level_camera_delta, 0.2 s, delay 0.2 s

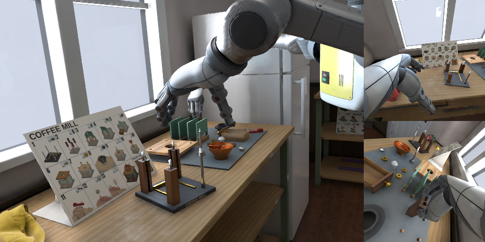R 57 362 1655, 0 100 0, -48 0 -88, 25, tips 15 28 134, 25 69 135, 7 69 136, -11 43 71. L 23 131 604, 8 86 51, 94 10 -32, 104, tips 9 10 133, 25 -112 135, 6 -113 135, -11 -113 131. Base. Camera 473, -2 23 97, 100 8 0

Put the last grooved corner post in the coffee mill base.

R500480500500500500482t503529491i498486496m499487494r500500495 L500500500 B500500500
